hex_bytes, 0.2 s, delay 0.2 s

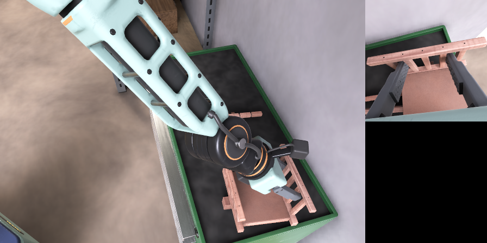R 212 501 216, 70 72 1, 13 -10 -99, 58. Camera 584, 0 81 59, 100 1 0

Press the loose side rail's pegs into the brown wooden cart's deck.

8317FB7C3800800800656
